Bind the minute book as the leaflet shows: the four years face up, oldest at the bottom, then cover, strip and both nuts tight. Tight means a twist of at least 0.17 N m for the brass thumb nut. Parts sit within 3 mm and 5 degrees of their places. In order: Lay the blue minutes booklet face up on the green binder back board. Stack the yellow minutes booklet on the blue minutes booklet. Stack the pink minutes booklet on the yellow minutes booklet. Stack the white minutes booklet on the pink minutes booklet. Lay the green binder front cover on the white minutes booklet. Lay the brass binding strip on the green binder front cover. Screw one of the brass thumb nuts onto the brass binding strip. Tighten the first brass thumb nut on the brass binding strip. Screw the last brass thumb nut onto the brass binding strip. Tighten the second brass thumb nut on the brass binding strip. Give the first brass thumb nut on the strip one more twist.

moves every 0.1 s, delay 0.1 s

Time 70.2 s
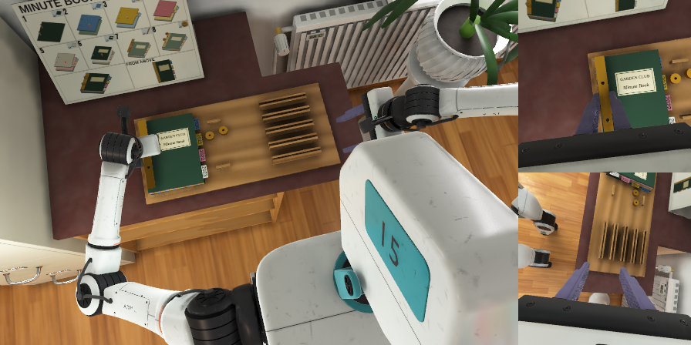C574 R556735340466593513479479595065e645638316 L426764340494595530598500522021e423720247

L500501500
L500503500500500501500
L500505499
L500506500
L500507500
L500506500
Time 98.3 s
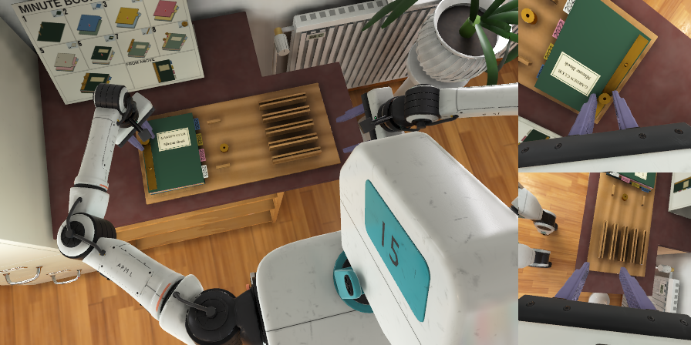C574 R556735340466593513479479595065e645638316 L425768348500600500449500414034e421697273

L500501500500444500500
L500500500500444500500e502507500
L500500500500444501500
L500500500500444501500
L500499500500444500500
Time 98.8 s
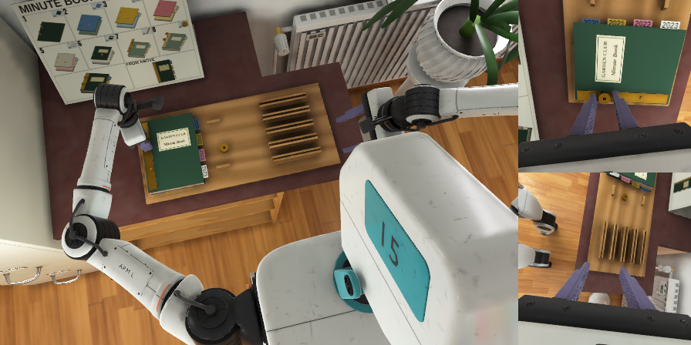C574 R556735340466593513479479595065e645638316 L425768348500600500549500413034e422700273

L500500500500444500500
L500501500500444500500
L500500500500444501500
L500500500500444501500
L501500500500444500500
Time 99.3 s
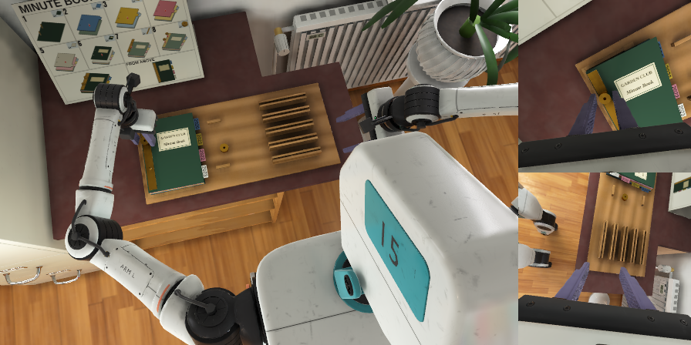C574 R556735340466593513479479595065e645638316 L424768348500600500600500500034e423702273

L500500500500444500500
L500500500500444501500
L500500500500444501500
L500500500500444500500
L500500500500444500500
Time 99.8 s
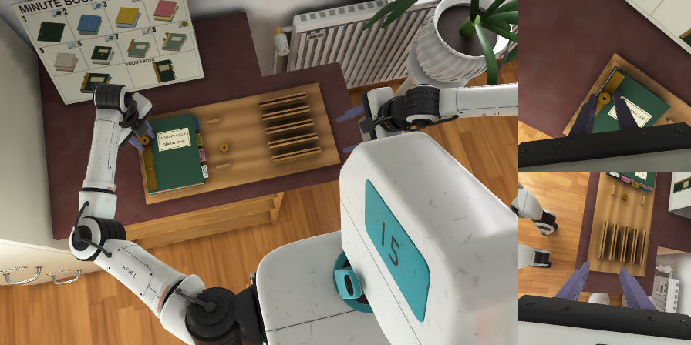C574 R556735340466593513479479595065e645638316 L425768348500600500549500587034e424704273

L500500500500444501500
L500500500500444501500e505509501
L500500500500444500500
L500501500500444500500
L500500500500447501466
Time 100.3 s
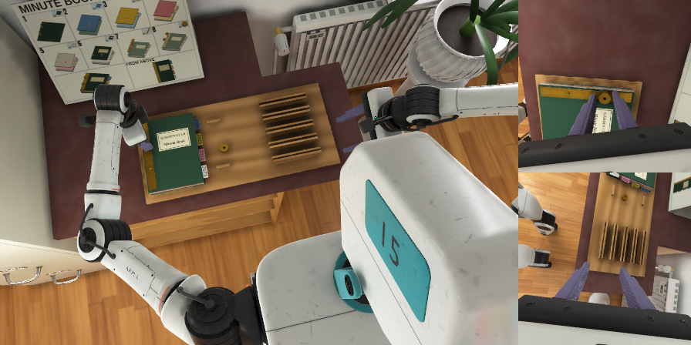C574 R556735340466593513479479595065e645638316 L425768347500600500448500585034e426708273

L500500500499467500500
hold
L500500500500499500500
hold
hold
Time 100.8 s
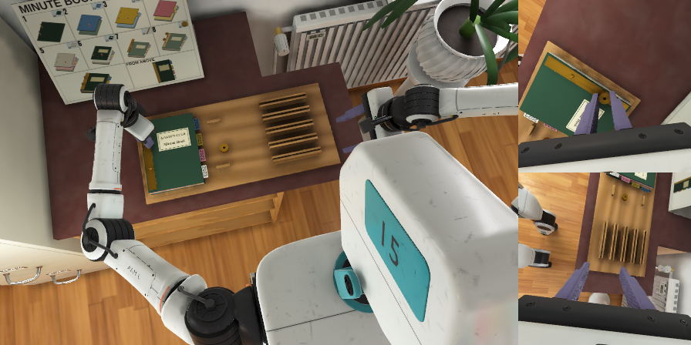C574 R556735340466593513479479595065e645638316 L425768348500600500419500559023e427709273

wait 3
L500500500500523500500
L500500500500547500500
L500500500500555500500
L500500500500556500500
L500500500500556499500
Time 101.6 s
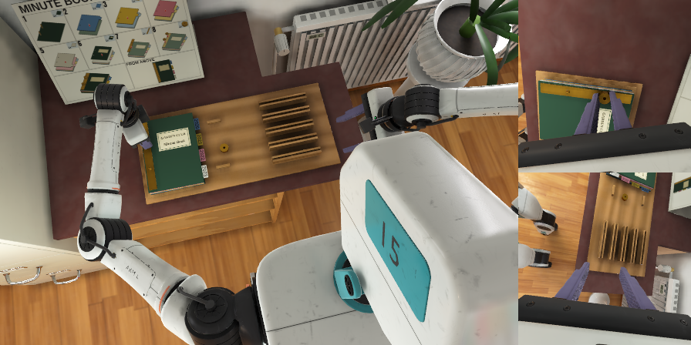C574 R556735340466593513479479595065e645638316 L425768348500600500462500592022e426707273

L500500500500556499500
L500500500500556499500
L500500500500556500500
L500500500500556500500
L500500500500556499500
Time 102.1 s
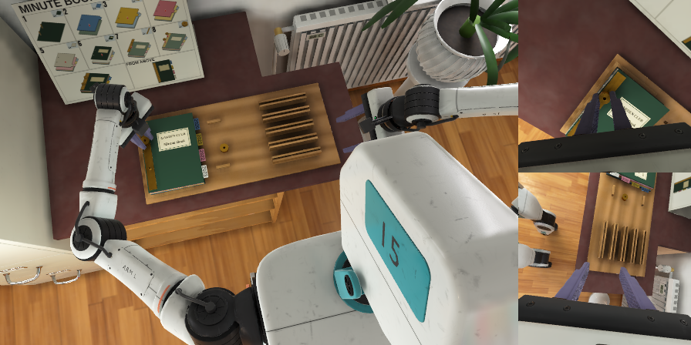C574 R556735340466593513479479595065e645638316 L425768347500600500561501579022e424704273

L500500500500556499500
L500500500500554499500
L500500500500541499500
L500500500500526499500
L500500500500519499500
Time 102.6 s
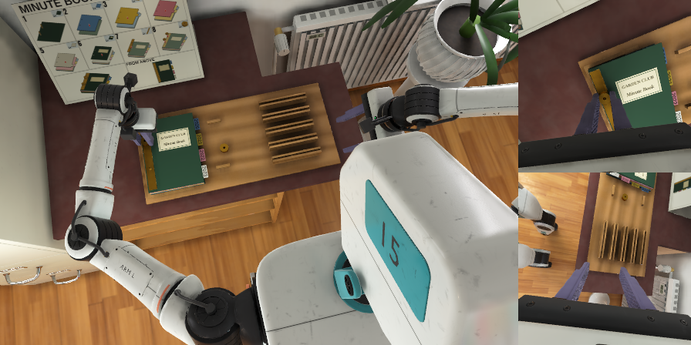C574 R556735340466593513479479595065e645638316 L425768347499600500600501495022e423702272

L500500500500518499500
L500500500500519499500
L500500500500519500500
L500500500500518500500
L500500500499518499500
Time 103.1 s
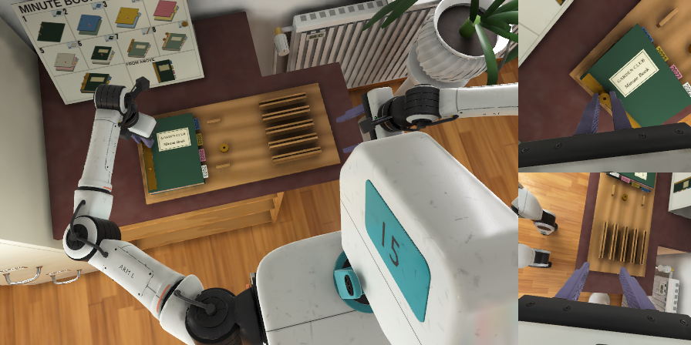C574 R556735340466593513479479595065e645638316 L424768347500600500591501459022e422701272

L500500500499518500500
L500500500500518500500
L500500500500519500500
L500500500500521500500
L500500500500534499500
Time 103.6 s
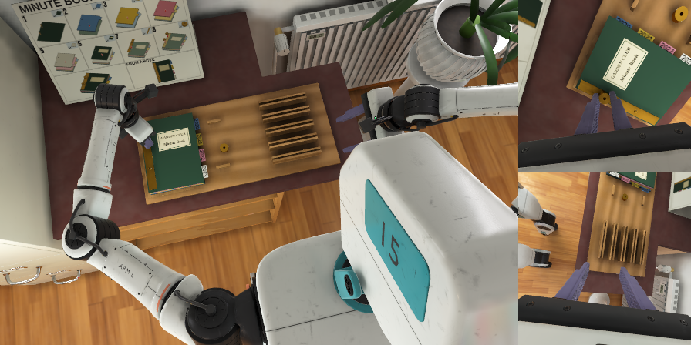C574 R556735340466593513479479595065e645638316 L424768347500600500572500430022e422700272

L500500500500548499500
L500500500500555499500
L500500500500556500500
L500500500500556500500
L500500500500556500500
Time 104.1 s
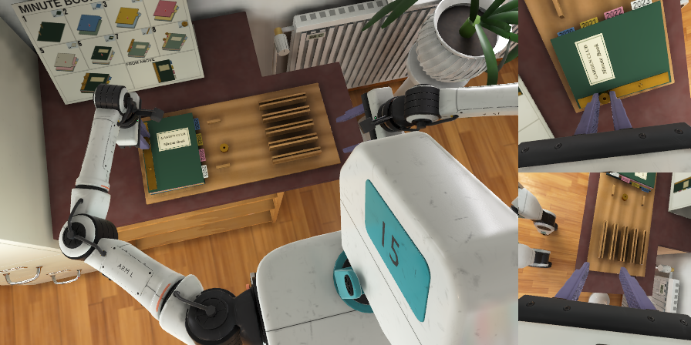C574 R556735340466593513479479595065e645638316 L424768348500600500494500400022e422698272

L500500500499556500500
L500500500499556500500
L500500500500556500500
L500500499500552500512
L500500499499533500500
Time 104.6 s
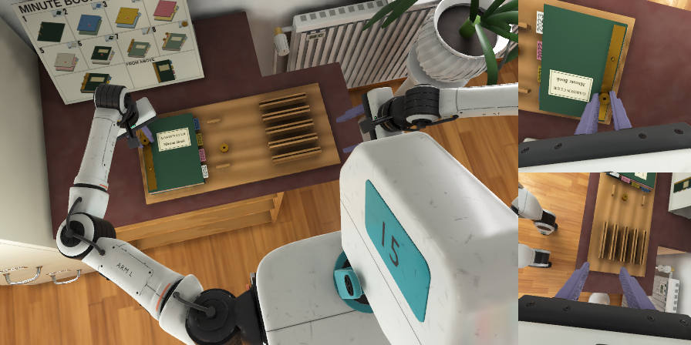C574 R556735340466593513479479595065e645638316 L425768348500600500410500456022e421696273

hold
hold
L500500500500500500500
hold
hold
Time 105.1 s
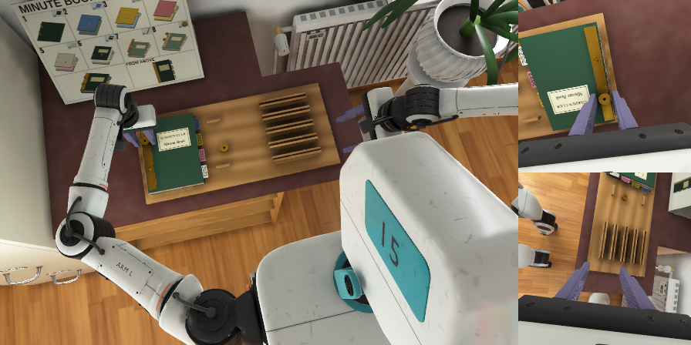C574 R556735340466593513479479595065e645638316 L424768347500600500401499484034e421696273

hold
L500500500500476500500
L500500500500453500500
L500500500500445500500
L500500500500444500500
L500500500500444500500
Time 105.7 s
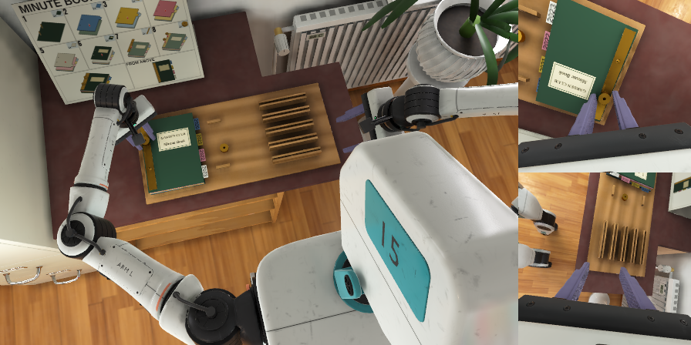C574 R556735340466593513479479595065e645638316 L424768347500600499432500427034e421697273

L500500500500444501500
L500500500500444501500
L501500501501444500500
L501500500500444500500e502507499
L500500500500444500500
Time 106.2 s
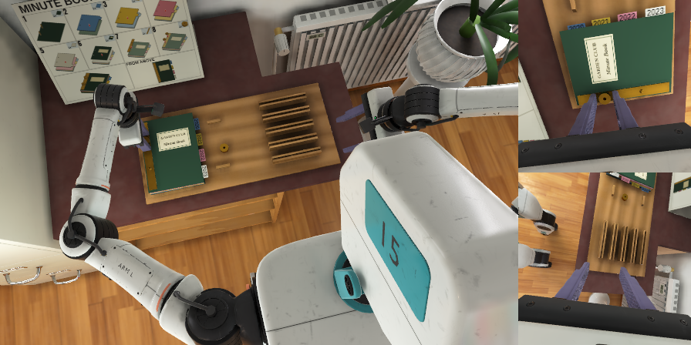C574 R556735340466593513479479595065e645638316 L425768348500600500530500405034e422698273

L500500500500444501500
L499500500500444501500
L500500500500444500500
L500500500500444500500
L500500500500444501500
